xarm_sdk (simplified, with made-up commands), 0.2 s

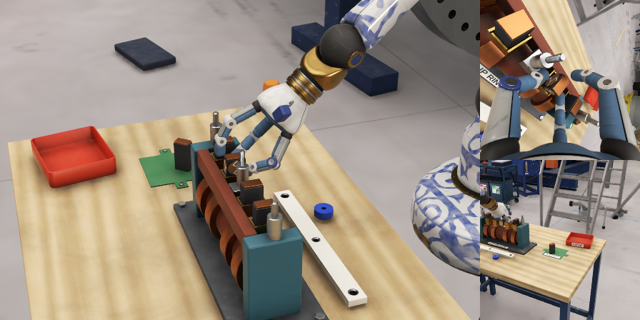R 573 0 181, 73 -1 -68, 34 -86 37, 41, tips 0 -28 147, 24 14 146, -25 14 146. Camera 897 1100 832, -25 -83 -50, -95 30 -1
arm.set_servo_cartesian([573.2, 0.0, 180.7, 151.5, -39.0, 40.3])
arm.set_gripper_position(245)
arm.move_thumb(0.0, -28.4, 146.8)
arm.move_index(24.4, 14.4, 146.1)
arm.move_middle(-24.8, 14.4, 146.4)

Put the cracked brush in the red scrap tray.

arm.set_servo_cartesian([573.2, 0.1, 180.8, 151.3, -38.9, 40.3])
arm.set_gripper_position(144)
arm.move_thumb(0.0, -18.2, 146.8)
arm.move_index(16.9, 9.4, 146.1)
arm.move_middle(-16.2, 9.3, 146.4)
